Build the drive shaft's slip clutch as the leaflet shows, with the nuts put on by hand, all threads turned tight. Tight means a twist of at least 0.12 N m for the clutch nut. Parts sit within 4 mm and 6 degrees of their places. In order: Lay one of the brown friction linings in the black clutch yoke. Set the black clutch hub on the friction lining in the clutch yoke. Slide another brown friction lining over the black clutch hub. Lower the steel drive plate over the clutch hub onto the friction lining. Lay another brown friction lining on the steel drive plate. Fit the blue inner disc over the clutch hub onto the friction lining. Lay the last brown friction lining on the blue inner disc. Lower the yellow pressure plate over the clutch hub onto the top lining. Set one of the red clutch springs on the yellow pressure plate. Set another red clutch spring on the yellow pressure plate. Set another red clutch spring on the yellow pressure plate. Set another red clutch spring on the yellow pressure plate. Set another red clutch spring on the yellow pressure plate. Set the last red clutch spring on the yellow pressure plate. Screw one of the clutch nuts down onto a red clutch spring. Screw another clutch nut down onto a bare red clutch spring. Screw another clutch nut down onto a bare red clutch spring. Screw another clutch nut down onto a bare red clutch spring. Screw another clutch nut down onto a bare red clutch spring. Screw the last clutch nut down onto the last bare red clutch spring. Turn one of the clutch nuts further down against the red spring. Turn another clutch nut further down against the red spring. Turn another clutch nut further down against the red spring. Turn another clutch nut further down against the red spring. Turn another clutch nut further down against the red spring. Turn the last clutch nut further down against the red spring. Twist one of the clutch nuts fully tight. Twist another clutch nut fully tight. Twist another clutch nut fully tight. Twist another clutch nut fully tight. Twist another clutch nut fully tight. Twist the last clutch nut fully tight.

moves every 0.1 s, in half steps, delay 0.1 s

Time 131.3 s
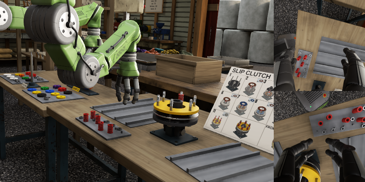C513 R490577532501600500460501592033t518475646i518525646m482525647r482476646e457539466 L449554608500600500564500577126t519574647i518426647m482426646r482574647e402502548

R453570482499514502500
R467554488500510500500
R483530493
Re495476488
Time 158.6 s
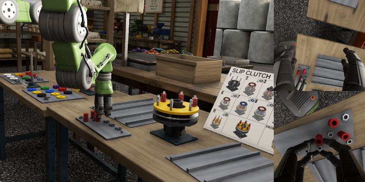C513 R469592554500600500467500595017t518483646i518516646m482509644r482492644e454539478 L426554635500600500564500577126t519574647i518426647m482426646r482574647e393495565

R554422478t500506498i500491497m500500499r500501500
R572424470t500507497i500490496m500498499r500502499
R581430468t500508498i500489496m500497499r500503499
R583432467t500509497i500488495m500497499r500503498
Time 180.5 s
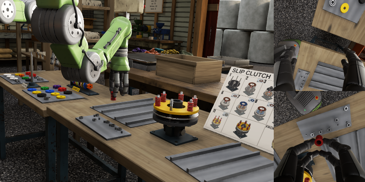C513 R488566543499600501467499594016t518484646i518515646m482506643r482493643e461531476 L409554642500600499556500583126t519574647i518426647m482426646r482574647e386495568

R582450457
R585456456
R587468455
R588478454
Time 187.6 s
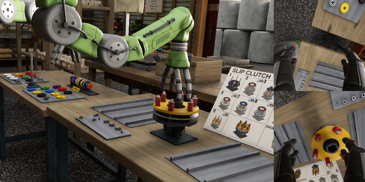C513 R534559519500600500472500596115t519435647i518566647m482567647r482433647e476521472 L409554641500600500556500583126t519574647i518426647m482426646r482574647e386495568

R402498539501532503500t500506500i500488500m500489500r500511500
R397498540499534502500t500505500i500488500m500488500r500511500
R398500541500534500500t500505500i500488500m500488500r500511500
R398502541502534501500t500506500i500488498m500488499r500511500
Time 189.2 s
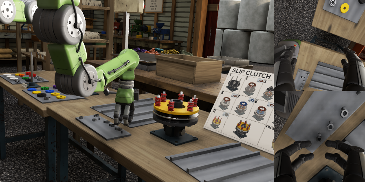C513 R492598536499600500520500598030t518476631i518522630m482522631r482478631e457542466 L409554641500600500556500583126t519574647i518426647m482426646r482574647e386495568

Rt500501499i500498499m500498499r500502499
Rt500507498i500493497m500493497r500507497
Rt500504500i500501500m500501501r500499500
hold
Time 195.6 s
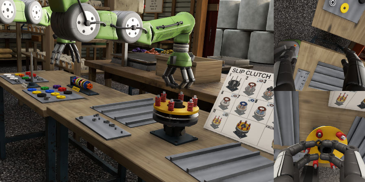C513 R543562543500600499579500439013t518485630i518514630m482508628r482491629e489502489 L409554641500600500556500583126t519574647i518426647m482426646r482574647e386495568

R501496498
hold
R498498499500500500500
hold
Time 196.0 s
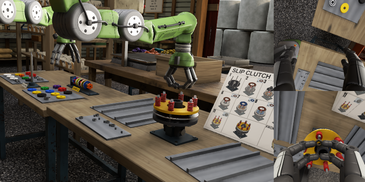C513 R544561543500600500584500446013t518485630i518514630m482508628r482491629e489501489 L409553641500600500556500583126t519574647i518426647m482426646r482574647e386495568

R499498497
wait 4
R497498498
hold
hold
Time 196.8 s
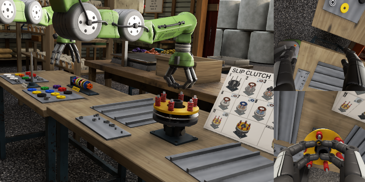C513 R544562543500600499584500446013t518485630i518514630m482508628r482491629e489501489 L409554641500600500556500583126t519574647i518426647m482426646r482574647e386495568

hold
R500504500
R503510502502500501500
R503512502
R502510501
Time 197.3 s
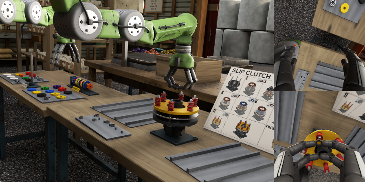C513 R545563544499600500584501446013t518485630i518514630m482508628r482491629e490502489 L409554641500600500556500583126t519574647i518426647m482426646r482574647e386495568

R500508500501500498500
R499508497
R498508496
R499508497
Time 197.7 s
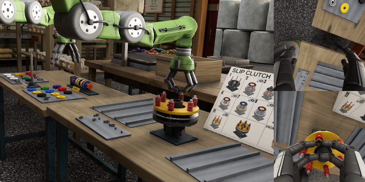C513 R545566544500600500584500446013t518485630i518514630m482508628r482491629e490503489 L409554641500600500556500583126t519574647i518426647m482426646r482574647e386495568

R499510497
R498508499
R498504499500504500500
R495500501500516500500
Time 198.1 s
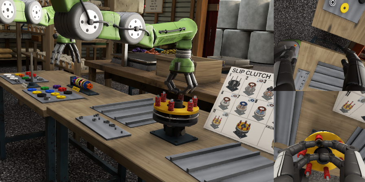C513 R545567544500600500584500445013t518485630i518514630m482508628r482491629e490504490 L409553641500600500556500583126t519574647i518426647m482426646r482574647e386495568

R490498506500556500500
R487498511500596500500
R489498515500614500500
R493498517502616501500
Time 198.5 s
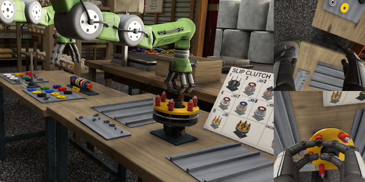C513 R543567547500600500537500407013t518485630i518514630m482508628r482491629e489506491 L409553641500600500556500583126t519574647i518426647m482426646r482574647e386495568

R497498517502616501500
R500498516500618500500
R504500514500618500500
R508500514500618500500
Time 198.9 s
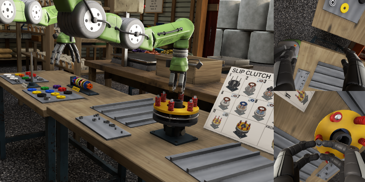C513 R544567550500600501453501412013t518485630i518514630m482508628r482491629e490508493 L409554641500600500556500583126t519574647i518426647m482426646r482574647e386495568

R510498510500618500500
R512498507500618500500
R515500502502616501500
R517498498502618501500
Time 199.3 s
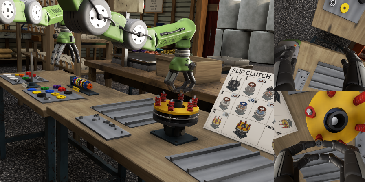C513 R547567553500600500402500480013t518485630i518514630m482508628r482491629e493508496 L409554642500600500556500583126t519574647i518426647m482426646r482574647e386495568

R516498496500618500500
R515500490500618500500
R512498486500618500500
R512500484500618500500
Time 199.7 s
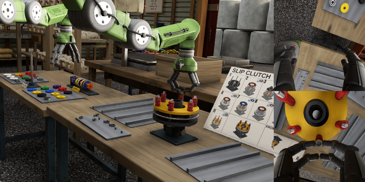C513 R550567552500600500423500563013t518485630i518514630m482508628r482491629e496509496 L409554642500600500556500583126t519574647i518426647m482426646r482574647e386495568

R508498482502618501500
R505498480502620501500
R498500478500618500500
R496498479500618500500
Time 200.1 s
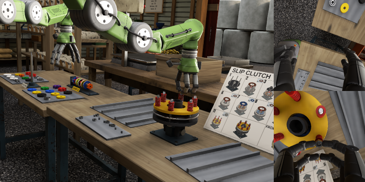C513 R552567548500600501500499600013t518485630i518514630m482508628r482491629e496511494 L409554641500600500556500583126t519574647i518426647m482426646r482574647e386495567

R491498479500618500500
R488500481500618500500
R486500485500616500500
R485498487499608502500
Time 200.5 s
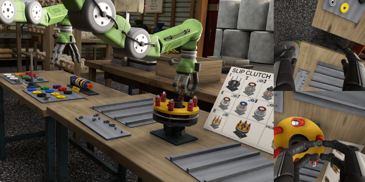C513 R551567545500600501578499563013t518485630i518515630m482508628r482491629e494516492 L409554641500600500556500583126t519574647i518426647m482426646r482574647e386495568

R487498490500568500500
R493498496500524500500
R497498498500504500500
hold
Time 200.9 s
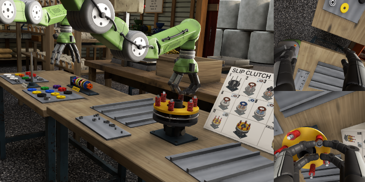C513 R549567544500600500593500536013t518485630i518515630m482508628r482491629e493517491 L409554642500600500556500583126t519574647i518426647m482426646r482574647e386495568

hold
R498498499500492500500t500501499i500496499
R500498500500478500500t500501500i500499500
R505498503500440500500t500499500i500501500
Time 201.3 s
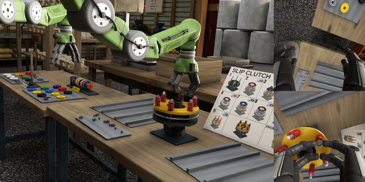C513 R550567544500600500590500543014t518485630i518515631m482508628r482491629e494517491 L409554641500600500556500583126t519574647i518426647m482426646r482574647e386495568

R510498506500404500500i500501500m500502500r500498500
R510498510500386500500t500497500i500502500m500503500r500497500
R508496514501382498500t500497500i500502500m500504500r500496500
R503496515501382498500t500495500i500505500m500508501r500493501
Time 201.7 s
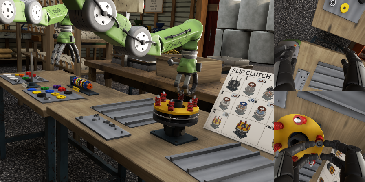C513 R552567547500600500533500594019t518482630i518518631m482510628r482489629e496513494 L409554641500600500556500583126t519574647i518426647m482426646r482574647e386495568

R500498516500382500500i500504499m500508501r500493501
R497498514500382500500t500499500i500501499m500507501r500494501
R492496514501382498500i500499500m500504501r500496501
R489498512501382498500
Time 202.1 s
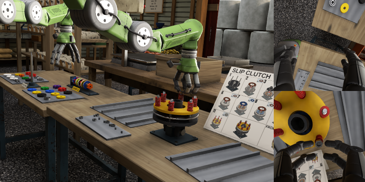C513 R551567551500600500448500585024t518480630i518520630m482518630r482482630e496509496 L409554641500600500556500583126t519574647i518426647m482426646r482574647e386495568

R485498510500382500500
R483498506500382500500m500501501
R480498503500382500500
R480498498500382500500
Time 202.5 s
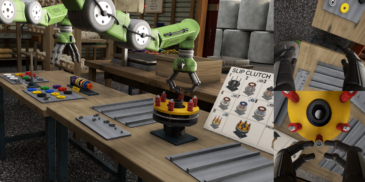C513 R548567553500600500401500513023t518480630i518520631m482519630r482481630e494509497 L409554641500600500556500583126t519574647i518426647m482426646r482574647e386495568

R480498495500382500500
R482498492500382500500
R484498488500382500500
R486498485500382500500
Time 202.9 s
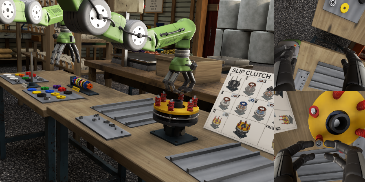C513 R545567552500600500427500432023t518480630i518520631m482519631r482481630e492509495 L409554641500600500556500583126t519574647i518426647m482426646r482574647e386495568

R489498482500382500500
R493498480500382500500
R496498479500380500500
R500498479500380500500
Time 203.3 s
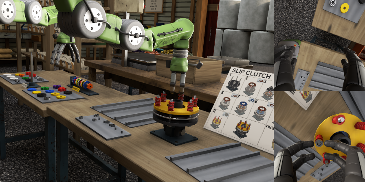C513 R543567548500600500507500400023t518480630i518520631m482519631r482481630e490509492 L409554641500600500556500583126t519574647i518426647m482426646r482574647e386495568

R505500480500382500500
R508500482500382500500
R511498485500390500500
R508498491500432500500
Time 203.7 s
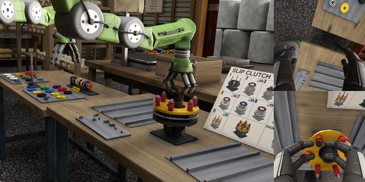C513 R545567545500600500580500440023t518480630i518520631m482519631r482481630e490506490 L409553641500600500556500583126t519574647i518426647m482426646r482574647e386495568

R502498497500476500500
hold
R497498498
Rt500503500i500497500m500497500r500502500
Rt500505500i500495500m500495500r500504500
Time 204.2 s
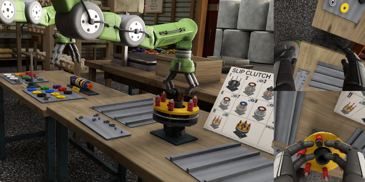C513 R545567545500600500586500449023t518480630i518520631m482519631r482481630e490506490 L409554641500600500556500583126t519574647i518426647m482426646r482574647e386495568

R499498497500502500500i500495500m500495500r500504500
R499498497500508500500t500499500i500499499m500499499r500501500
R497498501500520500500t500502498i500493496m500494496r500506497
R493498505500556500500t500508495i500486492m500487492r500513493
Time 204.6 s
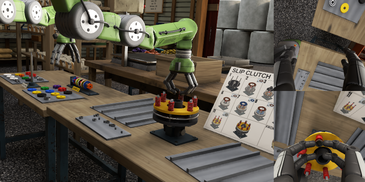C513 R545567545500600500584500445016t519483630i518516631m482515630r482484630e490506490 L409554641500600500556500583126t519574647i518426647m482426646r482574647e386495568

R488498509500594500500t500514492i500479487m500480488r500520488
R488498514501614498500t500512494i500481489m500486492r500514492
R491498516501618498500t500511495i500483491m500492498r500508497
R496498516502618501500t500508496i500486493m500496499r500504499
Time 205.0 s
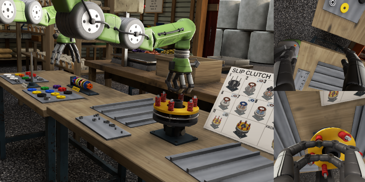C513 R544567547500600500529500404012t519486629i518514630m482505625r482493625e489509491 L409553641500600500556500583126t519574647i518426647m482426646r482574647e386495568

R500498516502618501500t500506497i500489495m500499501r500501501
R503500515500618500500t500504498i500492496m500502501r500499501
R506500513500618500500t500502499i500494497m500503502r500497502
R510500510500618500500i500495498m500504502r500496502
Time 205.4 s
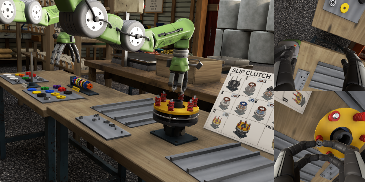C513 R544567551500600500444500417012t519486630i518514630m482507627r482492627e491510494 L409553641500600500556500583126t519574647i518426647m482426646r482574647e386495568

R513498510500618500500t500501500i500496499r500496502
R516498504500618500500i500497499m500503502
R516498500500618500500t500501500m500503502r500497501
R515500497500616500500i500497499
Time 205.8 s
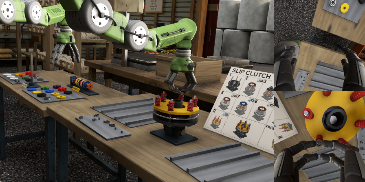C513 R547567553500600500400500490014t519485631i518515631m482510629r482489629e494509497 L409553641500600500556500583126t519574647i518426647m482426646r482574647e386495568

R516500493500618500500i500498499m500502501
R515500490501618498500
R512500486501618498500t500501499
R510498483502618501500m500501500r500499500
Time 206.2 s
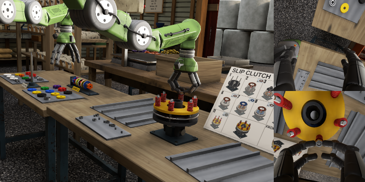C513 R551567552500600500429500571014t519485631i518515631m482512630r482487630e496510496 L409554641500600500556500583126t519574647i518426647m482426646r482574647e386495568

R506498481502618501500t500501500
R500500479500618500500t500502500i500496499m500499500r500501500
R497498480500618500500t500503499i500495498m500497499r500503499
R493498480500618500500t500504498i500494497m500497498
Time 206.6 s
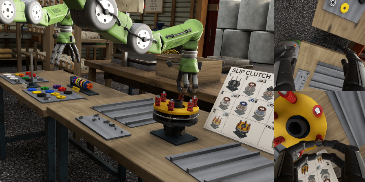C513 R552567548500600501510499600014t519484631i518514631m482512630r482487630e496513494 L409554641500600500556500583126t519574647i518426647m482426646r482574647e386495568

R490500481499618502500i500495497
R486500485499618502500t500502499i500496498m500500499r500499500
R485498487500610500500i500497499m500501501
R489498491500568500500m500502501r500498501
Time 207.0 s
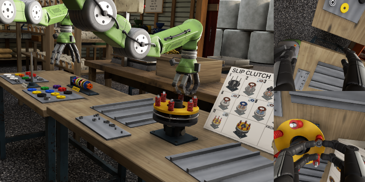C513 R550567545500600500583500556013t519485631i518514630m482510628r482488629e494517492 L409554641500600500556500583126t519574647i518426647m482426646r482574647e386495568

R495500497500524500500i500498499
Rt500501500m500502501
Rr500499501
hold
R499498497500494500500t500501500i500499500m500499500r500499500
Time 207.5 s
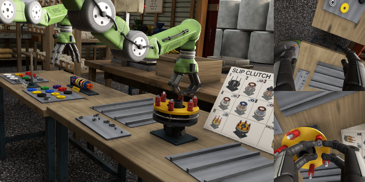C513 R550568544500600500592500538014t519485631i518515631m482512630r482487630e494517491 L409553641500600500556500583126t519574647i518426647m482426646r482574647e386495568

R501498498500480500500t500500499i500501500m500500499r500500499
R505500503500442500500t500499499m500501499r500499499
R509498508500404500500t500498500i500502500m500502500r500498500
R510498510501384498500t500497500i500503500m500503500r500497500
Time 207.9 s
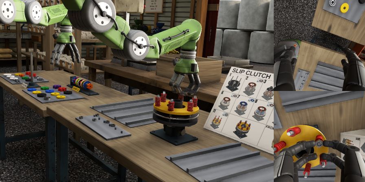C513 R551568545500600500576500564016t519484630i518516631m482513629r482486629e495515492 L409554641500600500556500583126t519574647i518426647m482426646r482574647e386495568

R506498513501380498500t500496500i500504500m500504500r500496500
R503496515500382500500t500496500
R500496516500382500500t500498500m500504501r500497501
R497498514501382498500m500503501
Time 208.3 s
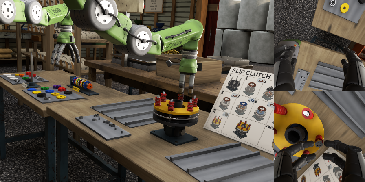C513 R552568549499600500498500600024t519479630i518520631m482516629r482483630e497511495 L409553641500600500556500583126t519574647i518426647m482426646r482574647e386495568

R492498514501382498500t500501500r500498501
R487498511500380500500
R483498509500382500500
R483496506501382498500m500501501
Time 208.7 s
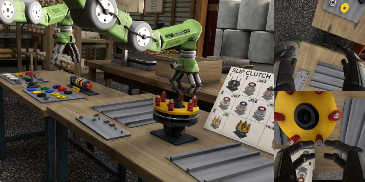C513 R550568552500600500421500561024t519480630i518520631m482519630r482481630e496509497 L409554641500600500556500583126t519574647i518426647m482426646r482574647e386495568

R480498503500382500500
R480498498500382500500
R481498494500382500500
R483498490500380500500
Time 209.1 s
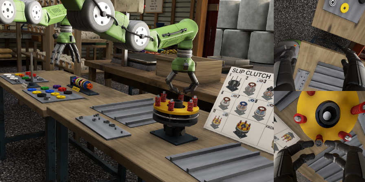C513 R547568553500600500402500478024t519480630i518520631m482519631r482480631e493510496 L409554641500600500556500583126t519574647i518426647m482426646r482574647e386495568

R484498488500380500500
R486500485500382500500
R489500482500382500500
R493498480500382500500
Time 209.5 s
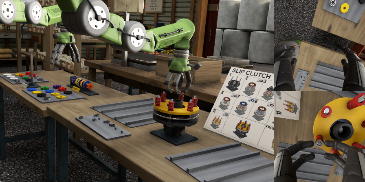C513 R544568550500600500456500410024t519480630i518520631m482519631r482480631e490510493 L409554641500600500556500583126t519574647i518426647m482426646r482574647e386495568

R496498479500382500500
R500498479500380500500
R506498481500380500500
R510498483500382500500
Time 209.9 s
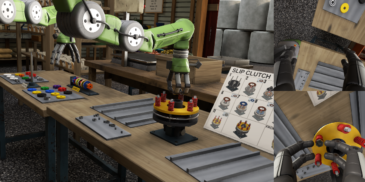C513 R544567547500600500542500409024t519480630i518520631m482519631r482480631e490509491 L409554641500600500556500583126t519574647i518426647m482426646r482574647e386495568

R511500485500390500500
R508498491500430500500
hold
R499498497500496500500
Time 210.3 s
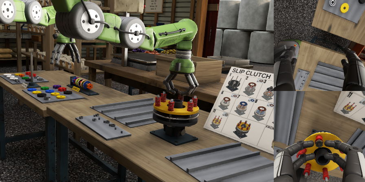C513 R546568544500600500588500453024t519480630i518520631m482519631r482480631e490507490 L409553641500600500556500583126t519574647i518426647m482426646r482574647e386495568

hold
R497498498
Rt500503500i500497500m500497500r500503500
R498498499500502500500t500505500i500495500m500495500r500505500
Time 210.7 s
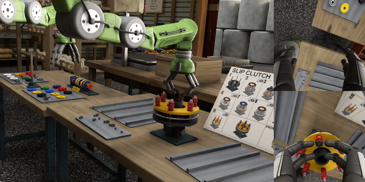C513 R546568545500600500588500453023t519481630i518520631m482519631r482481631e490507490 L409554641500600500556500583126t519574647i518426647m482426646r482574647e386495568

R499498497500504500500i500495500
R498498496501508498500t500499500i500499499m500499499r500501500
R497498498503518499500t500503498i500493496m500493496r500507497
R492498502502552501500t500509495i500485492m500486492r500514492
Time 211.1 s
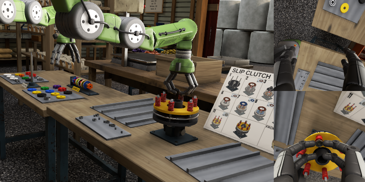C513 R545567545500600501585500447016t519484630i518516630m482514630r482485630e490507490 L409554641500600500556500583126t519574647i518426647m482426646r482574647e386495568

R489500507499590502500t500513492i500480488m500481488r500519488e501500510
R489498512500606500500t500511494i500483490m500487493r500513492e500500512
R489498515500610500500t500510495i500485492m500493497r500507497
R494498515500610500500t500507497i500488495m500497500r500503500
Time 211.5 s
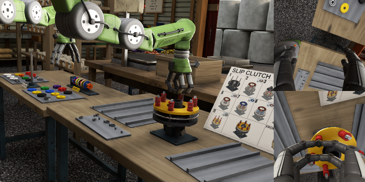C513 R543568547500600500527500404012t519486630i518514629m482506625r482494626e489509491 L409554641500600500556500583126t519574647i518426647m482426646r482574647e386495568

R498498515500610500500t500505498i500491496m500500501r500501501
R503500515500610500500t499503499i500493498m500502502r500499502
R505500515500610500500t499502499i500495498m500503502r500497501
R507500511500610500500i500496499m500503502r500496502
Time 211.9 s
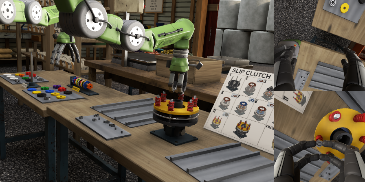C513 R544567551500600500448500415013t518486630i518514631m482508628r482492628e491509494 L409553641500600500556500583126t519574647i518426647m482426646r482574647e386495568

R510500510502610501500t500501500m500503502
R512500507502610501500i500497499r500497502
R514500503500610500500t500501500i500497499m500502501
R516500500500610500500t500501500i500498499m500502501r500498501
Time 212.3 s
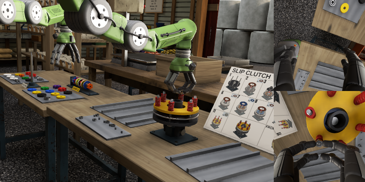C513 R547568553500600500402500480013t518485630i518515631m482510629r482489630e494509496 L409553641500600500556500583126t519574647i518426647m482426646r482574647e386495568

R515500497500610500500
R515500495500610500500t500501500
R513500489500610500500m500501500r500499500
R511498485500610500500
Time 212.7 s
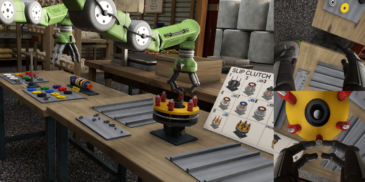C513 R550568552500600500419500559014t518485631i518515630m482512630r482488630e496509497 L409554641500600500556500583126t519574647i518426647m482426646r482574647e386495568

R509498484500610500500
R505500482500608500500i500499500
R504498481500610500500t500501499
R499500481500610500500
